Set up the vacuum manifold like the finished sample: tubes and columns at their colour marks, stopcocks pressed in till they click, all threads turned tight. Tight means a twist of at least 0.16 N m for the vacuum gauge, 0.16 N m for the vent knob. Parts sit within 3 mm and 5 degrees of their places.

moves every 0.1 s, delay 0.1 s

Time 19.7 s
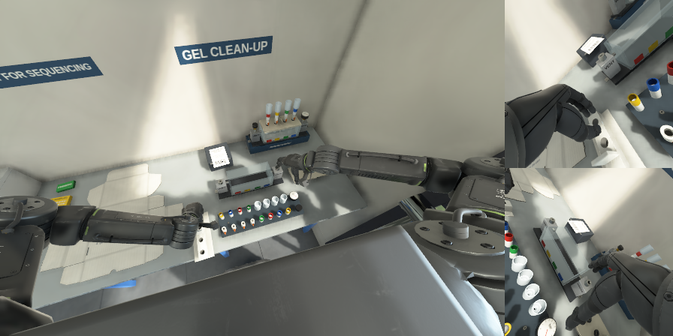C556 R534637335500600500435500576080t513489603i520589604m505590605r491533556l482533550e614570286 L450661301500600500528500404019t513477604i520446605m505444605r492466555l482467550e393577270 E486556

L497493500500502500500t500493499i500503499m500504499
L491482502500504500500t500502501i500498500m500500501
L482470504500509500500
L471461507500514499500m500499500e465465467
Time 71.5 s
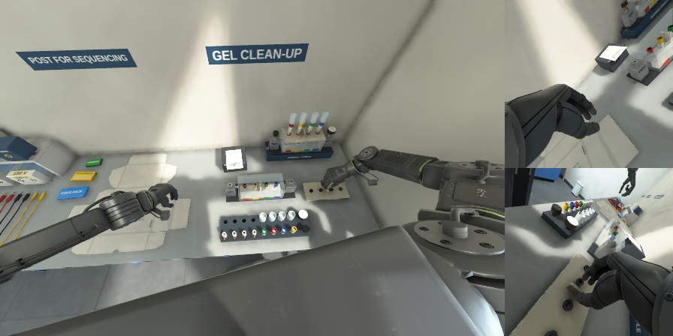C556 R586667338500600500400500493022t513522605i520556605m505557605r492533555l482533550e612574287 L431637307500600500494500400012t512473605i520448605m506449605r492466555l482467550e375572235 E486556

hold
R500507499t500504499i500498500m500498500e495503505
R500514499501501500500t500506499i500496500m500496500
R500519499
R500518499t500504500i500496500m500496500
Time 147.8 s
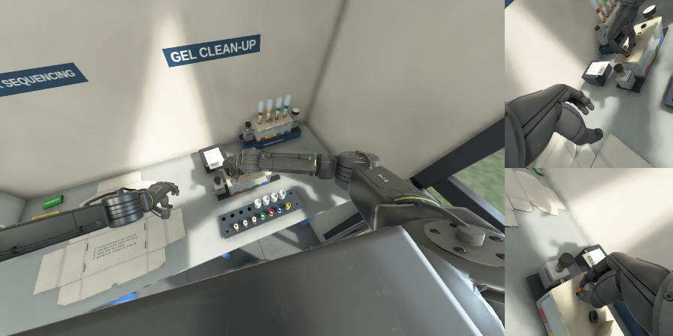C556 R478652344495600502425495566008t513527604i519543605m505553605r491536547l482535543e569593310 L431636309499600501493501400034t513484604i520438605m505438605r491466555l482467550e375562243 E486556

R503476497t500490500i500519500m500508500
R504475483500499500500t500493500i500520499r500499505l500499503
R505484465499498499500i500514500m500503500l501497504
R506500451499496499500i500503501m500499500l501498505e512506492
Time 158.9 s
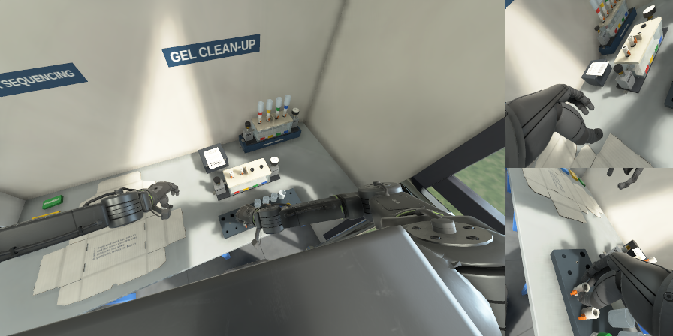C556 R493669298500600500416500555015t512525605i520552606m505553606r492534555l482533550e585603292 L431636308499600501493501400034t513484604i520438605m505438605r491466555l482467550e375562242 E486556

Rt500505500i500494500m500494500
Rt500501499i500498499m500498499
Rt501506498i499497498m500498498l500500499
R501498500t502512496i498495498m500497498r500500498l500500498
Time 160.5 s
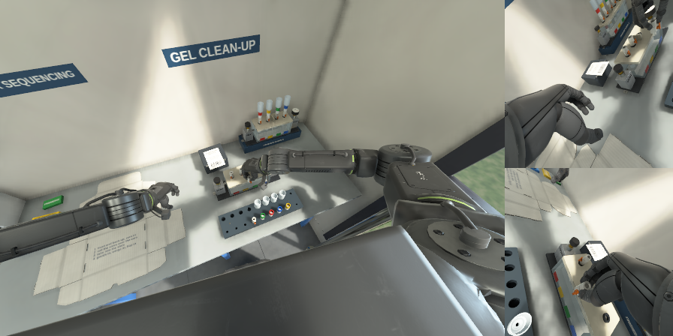C556 R498643341497600502418496557007t512529604i520549606m505549605r491534549l482533544e589580307 L431637308499600501493501400034t513484604i520438605m505438605r491466555l482467550e375562242 E486556

R506493542
R504504527
R503511513
R501512504m500495498r500501499l500501500
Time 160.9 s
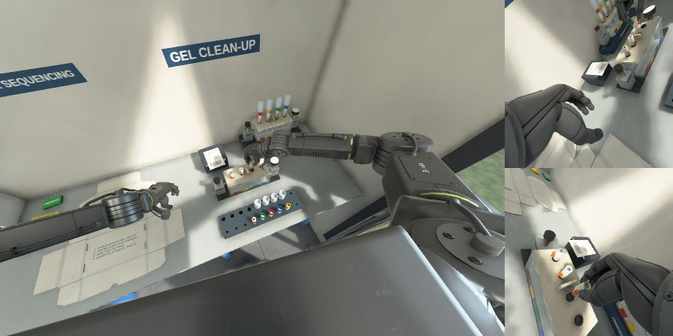C556 R500642353496600503418495558007t512529604i520549606m505549605r492535548l482534543e587577310 L431636308499600501493501400034t513484604i520438605m505438605r491466555l482467550e375562242 E486556

R501508500
hold
hold
hold
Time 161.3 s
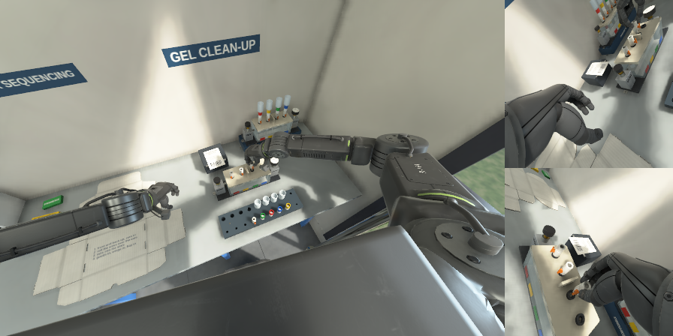C556 R500645354496600503418495558008t512529604i520549606m506549605r492536547l482535543e586578310 L431636308499600501493501400034t513484604i520438605m505438605r491466555l482467550e375562242 E486556

hold
hold
R500499498
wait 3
R501501498500504500500
R502502498500510499500
R502503497500512499500
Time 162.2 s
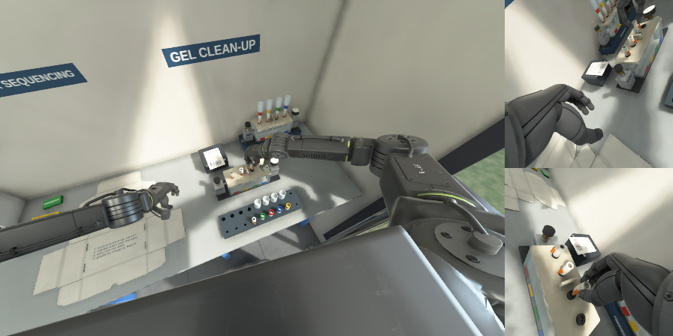C556 R500645353496600503420495560008t512529604i520549606m506549605r492536547l482535543e586579310 L431636308499600501493501400034t513484604i520438605m505438605r491466555l482467550e375562242 E486556

R502504498500509499500
R501505498
R500506500
R500507499
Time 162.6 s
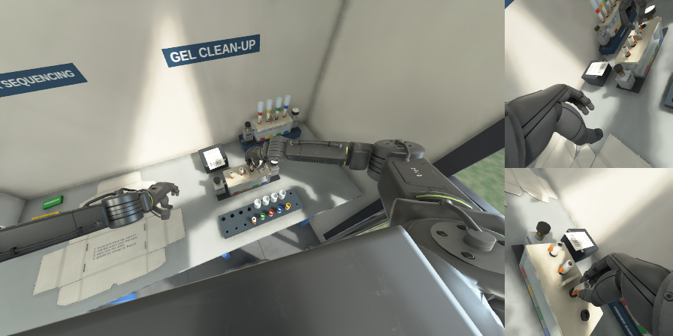C556 R501647353498600503426496567008t512529604i520549606m506549605r492536547l482535543e586582309 L431636308499600501493501400034t513484604i520438605m505438605r491466555l482467550e375562242 E486556

R501507499
R501506499
R501506499
hold
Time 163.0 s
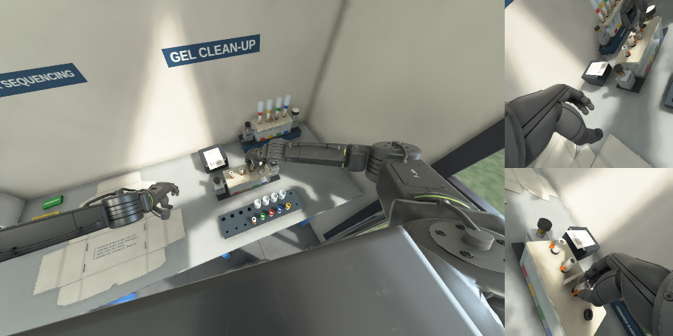C556 R501649353498600503426496567008t512529604i520549606m506549605r492536547l482535543e585583308 L431636308499600501493501400034t513484604i520438605m505438605r491466555l482467550e375562242 E486556

R500499499t503511496i498492497r500501499
hold
hold
hold
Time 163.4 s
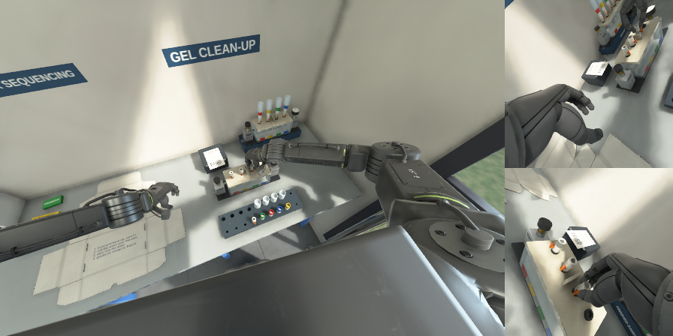C556 R500650353498600503426496567008t512528604i520549606m506549605r492536547l482535543e585583308 L431636308499600501493501400034t513484604i520438605m505438605r491466555l482467550e375562242 E486556

hold
hold
R501500499
R501503499t503518494i498490496m499492496
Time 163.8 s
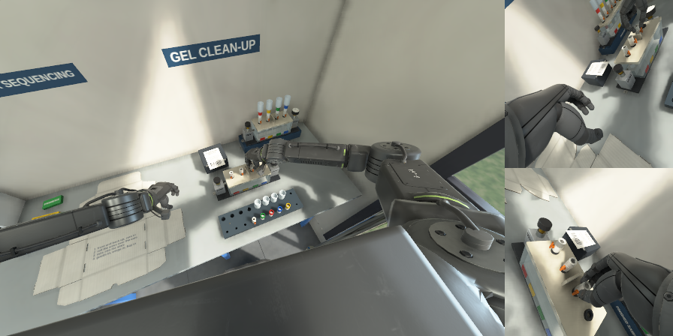C556 R500649353498600503426496567008t513528604i520549606m506549605r492536547l482535543e585583308 L431636308499600501493501400034t513484604i520438605m505438605r491466555l482467550e375562242 E486556

R501505499t504521492i498489495m499491495
R501507499
R501508499
R501509499i497489496
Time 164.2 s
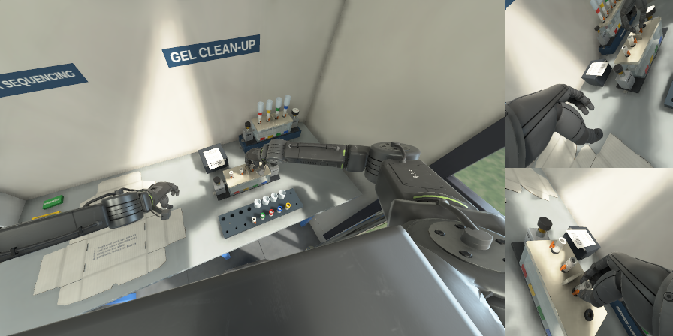C556 R500650354497600503426496567006t513529604i521548605m505548604r492536547l482535543e585584309 L431636309499600501493501400034t513484604i520438605m505438605r491466555l482467550e375562243 E486556

R500510499
R501512499
R501513499t502520492
R501514499
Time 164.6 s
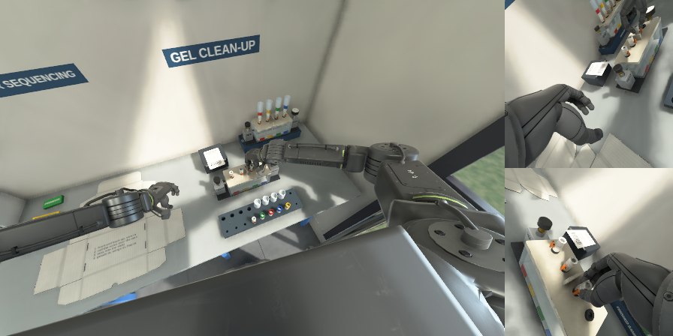C556 R500651354497600504426495567006t512529604i521548605m505548604r492536547l482535543e584584309 L431636309499600501493501400034t513484604i520438605m505438605r491466555l482467550e375562243 E486556

R501514499
hold
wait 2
R501507498t501511497i499495499m500496499
R501501498t500501500i500500501m500500501
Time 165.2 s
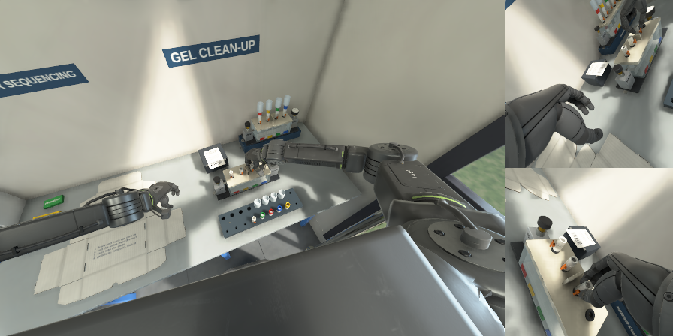C556 R500651354497600504426495567006t512529604i520548605m505548604r492536547l482535543e584584309 L431636309499600501493501400034t513484604i520438605m505438605r491466555l482467550e374562244 E486556

R501500499t500499500i500501500m500501500
Rt500498500i500501499m500502499
Rt500498500i500502499
R501498498t500498500i500503500m500503500
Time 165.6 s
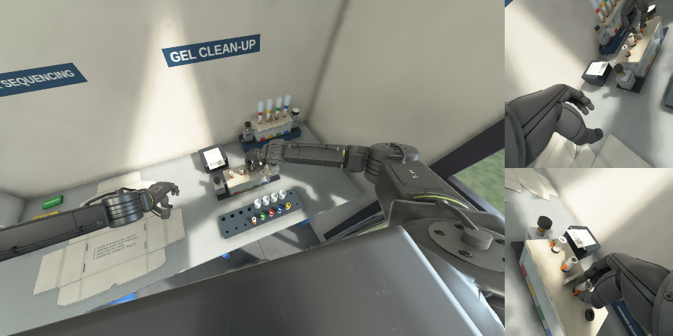C556 R501651353498600503426496567010t511526604i521550605m505549604r492536547l482535543e585584308 L431636308499600501493501400034t513484604i520438605m505438605r491466555l482467550e375562242 E486556

R501487497t501492500i500511500m500509501r500499503l500500501
R500475494i499511500m500509501l501498503
R501476480500499500500t501495500i499507500m501507501r500498506l500498504
R502486464500497500500r500499504l500499502
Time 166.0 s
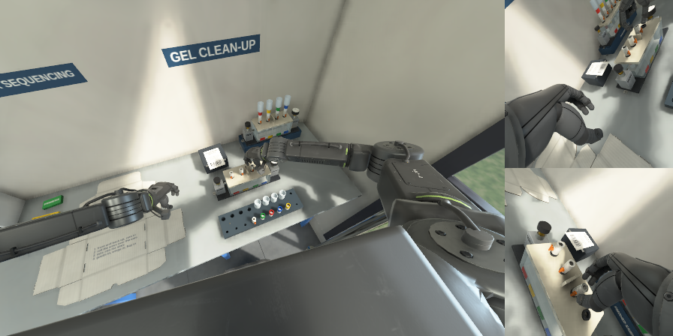C556 R501646352498600503426496567026t512520604i521560605m505558604r492535549l482534545e586582308 L431636308499600501493501400034t513484604i520438605m505438605r491466555l482467550e375562242 E486556

R502504451499496499500i500499500r500500503l500500501
R502516445499495499500i500499500r500500502l500500501e511511486
R502524443499495499500e508515485
R502527442499495499500r500500502l500500501e507517483
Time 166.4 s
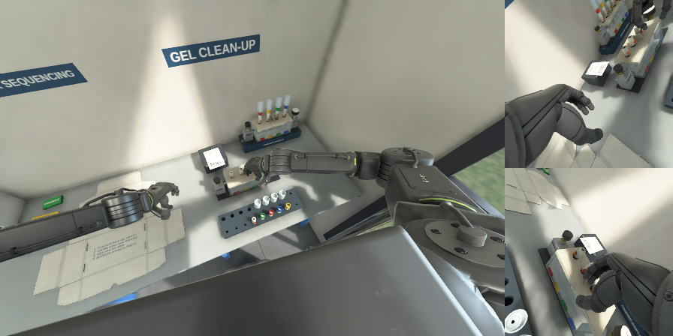C556 R501647336498600503423497564028t512519604i520560605m505560605r492535553l482533547e591584304 L431636308499600501493501400034t513484604i520438605m505438605r491466555l482467550e375562242 E486556

R502528442499494499500l500500501
R502528442499494499500r500500501l501500501
R503527445499495499500r500499501l501500501
R502525449498496500500l500500501
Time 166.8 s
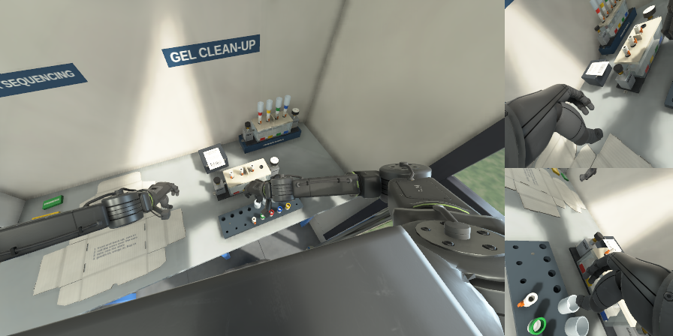C556 R502658314500600502419499558028t512519604i520560605m505560605r492534555l482533548e593592296 L431636308499600501493501400034t513484604i520438605m505438605r491466555l482467550e375562242 E486556

R502521459499497500500l500500501
R501518469499497500500l500500501
R501511482
hold
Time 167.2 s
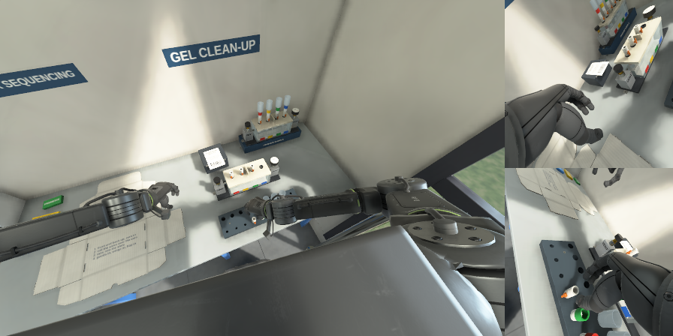C556 R502664303500600501417499555028t512519604i520560605m505560605r492534556l482533549e594596292 L431636308499600501493501400034t513484604i520438605m505438605r491466555l482467550e375562243 E486556

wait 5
R501500500
hold
hold
hold
R500505499t500504500i500495500m500496500
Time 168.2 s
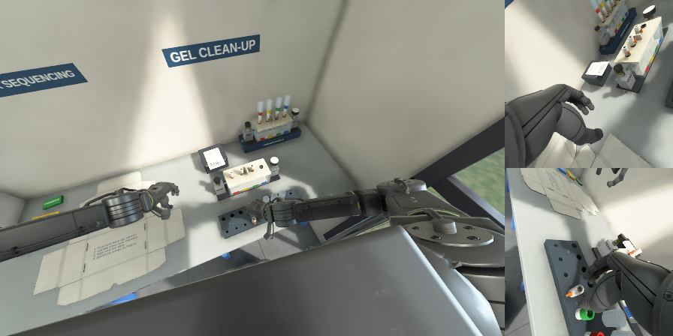C556 R502665302500600500416500555028t512519604i520560605m505560605r492534556l482533550e594597291 L431636308499600501493501400034t513484604i520438605m505438605r491466555l482467550e375562242 E486556

R500511498
R500514498t500504500i500495500m500496500
R500513499t500504500i500495500m500496500
R500509499500501500500i500495500m500496500e496502502
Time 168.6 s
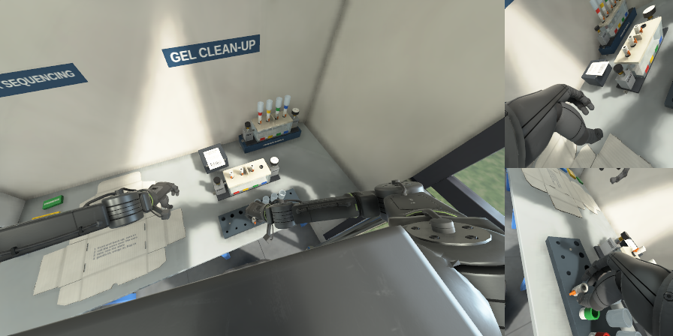C556 R502669302500600500416500555019t512523604i520554605m505555605r492534556l482533550e593598290 L431636308499600501493501400034t513484604i520438605m505438605r491466555l482467550e375562242 E486556

Rt500503500i500495500m500496500e497500503
Rt500503500i500494500m500496500
Rt500504500i500494500m500496500
Rt500502500i500499499m500495500
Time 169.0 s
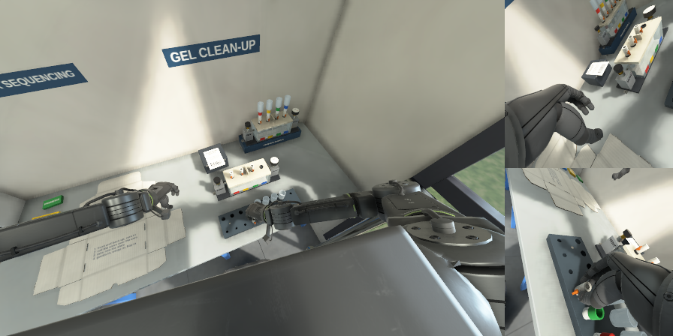C556 R502670302500600500417500556011t512526604i520549606m505551605r492534556l482533550e592599290 L431636308499600501493501400034t513484604i520438605m505438605r491466555l482467550e375562242 E486556

R501497499t500499500i499500499m500497500
R501485500t501505498i499496498m500499499r500500499
R501470503t501511497i499493499m499498498r500500498l500500498
R502458513i499494499r500500497
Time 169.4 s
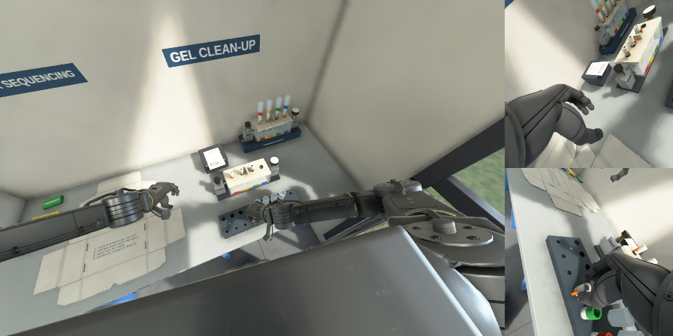C556 R502666302500600500417500556009t512526604i520547605m505549605r492534555l482533549e593597291 L431637308499600501493501400034t513484604i520438605m505438605r491466555l482467550e375562242 E486556

R505454526m500497499l501500498
R507461543501500501500t502510497i498493497m500496498r500500498l501501498
R509471555t502511497i498492497r500500498
R510479562501501502500r500500498l500500498
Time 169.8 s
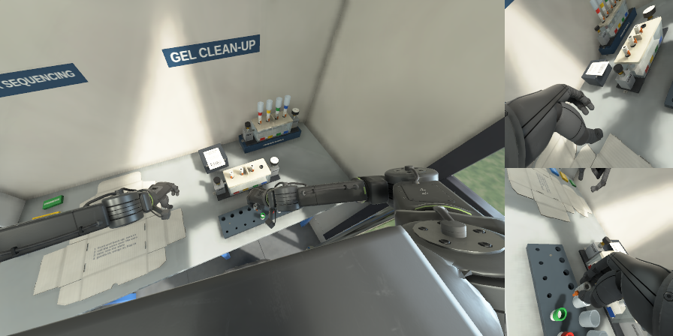C556 R504654312500600501417499556008t512527604i520547606m505549605r492534552l483534547e596590295 L431637309499600501493501400034t513484604i520438605m505438605r491466555l482467550e375562243 E486556

R511482565501501502500r500500498l500500498e501472519
R511483565501501502500r500500498
R511484565502501502500r500500498l500500498
R511484562r500501498
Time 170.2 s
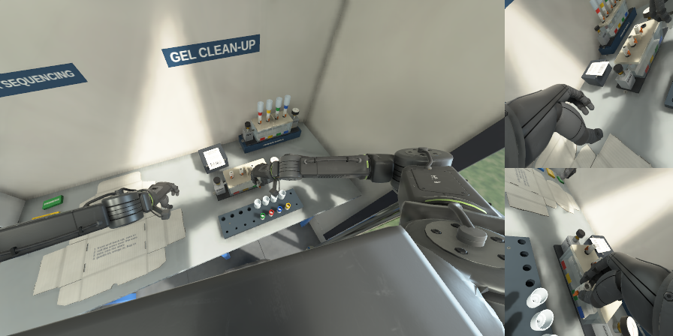C556 R508647337497600502417497556008t512527604i520547606m505549604r492534550l482534544e596579303 L431636308499600501493501400034t513484604i520438605m505438605r491466555l482467550e375562242 E486556

R510486558502501502500
R508489547
R506494534
R503501519i498492497r499501499l500501499
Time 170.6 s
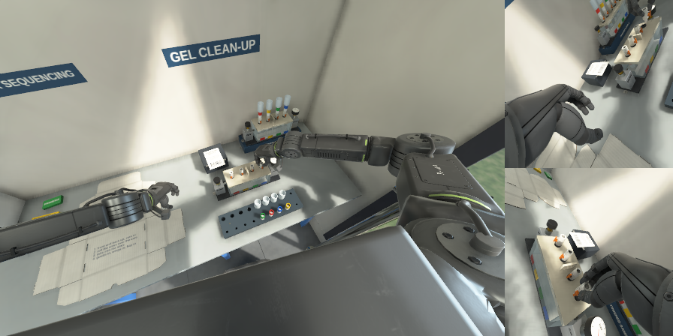C556 R510643355496600503418495557008t512527604i520547606m505549604r492534548l482534544e593574307 L431636308499600501493501400034t513484604i520438605m505438605r491466555l482467550e375562242 E486556

R502506508
hold
hold
hold
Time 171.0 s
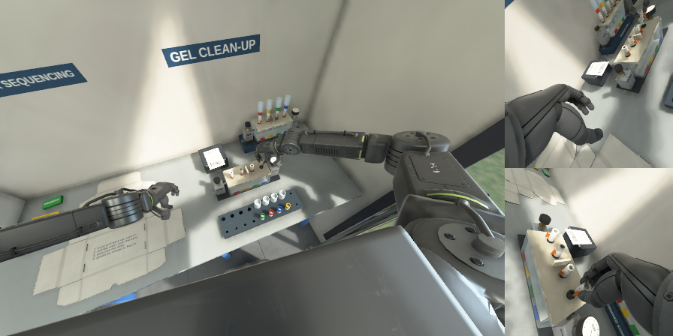C556 R511645357496600503418494557008t512527604i520547606m505549604r491535547l482535543e592574308 L431636308499600501493501400034t513484604i520438605m505438605r491466555l482467550e375562242 E486556

R500500499
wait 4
R500499498
hold
R500499498
Rt503511496i498491496m500497499r500501499
hold
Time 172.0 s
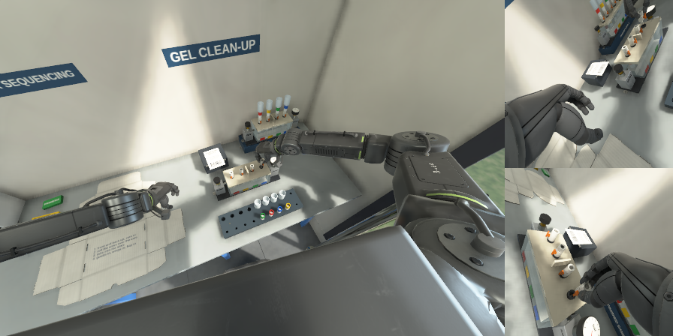C556 R511645357496600503418495557008t512527604i520547606m505549604r491535547l482535543e592575308 L431636308499600501493501400034t513484604i520438605m505438605r491466555l482467550e375562242 E486556

hold
R500500499498503501500
R501501499495508502500
R501503500494510503500
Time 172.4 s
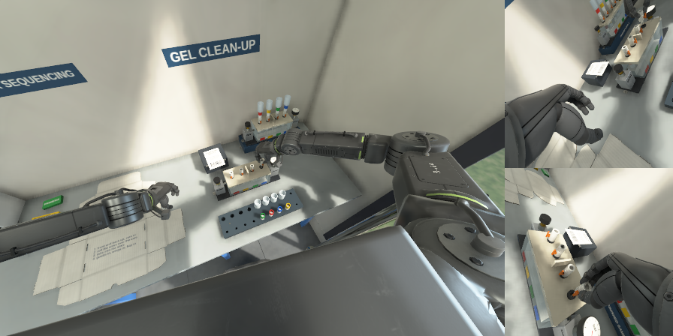C556 R511645357495600502419495559008t512527604i520547605m505549605r491536547l482535543e592575308 L431636308499600501493501400034t513484604i520438605m505438605r491466555l482467550e375562242 E486556

R501505499
R500506499
R500506499
R500506499
